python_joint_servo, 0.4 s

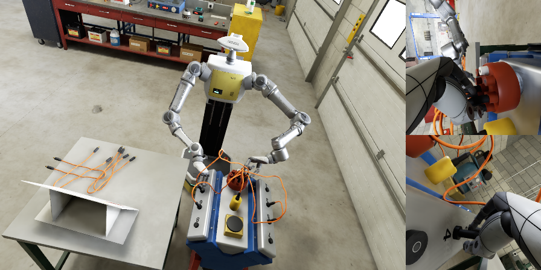R joints 39 22 -53 76 -17 -32 44, 792 -41 35, 62 -3 -78, 65 58 49, 15, tips 15 29 134, 17 73 136, 7 47 80, -11 44 71. L joints 40 62 -43 100 116 -41 -115, 685 225 109, 70 -36 -61, 43 90 -4, 16, tips 15 -28 134, 16 -73 135, 7 -47 78, -11 -44 71. Torso joints 771. Base. Camera 1643 -83 1200, -75 0 -66, -13 98 14
right.servo_j([0.689, 0.387, -0.921, 1.334, -0.289, -0.558, 0.760])
right.gripper.move(0.015)
right.move_thumb(0.015, 0.029, 0.134)
right.move_index(0.017, 0.073, 0.136)
right.move_middle(0.007, 0.047, 0.080)
right.move_ring(-0.011, 0.044, 0.071)
left.servo_j([0.706, 1.081, -0.748, 1.744, 2.017, -0.722, -2.001])
left.gripper.move(0.016)
left.move_thumb(0.015, -0.028, 0.134)
left.move_index(0.016, -0.073, 0.135)
left.move_middle(0.007, -0.047, 0.078)
left.move_ring(-0.011, -0.044, 0.071)
torso.move(0.771)
base.move(0.000, 0.000, 0.000)

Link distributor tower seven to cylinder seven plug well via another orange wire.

right.servo_j([0.688, 0.427, -0.944, 1.476, -0.239, -0.662, 0.732])
right.move_thumb(0.015, 0.028, 0.134)
right.move_index(0.016, 0.073, 0.135)
right.move_ring(-0.010, 0.044, 0.071)
left.servo_j([0.665, 1.164, -0.710, 1.845, 2.037, -0.710, -1.969])
left.move_index(0.016, -0.072, 0.135)
left.move_middle(0.007, -0.047, 0.080)
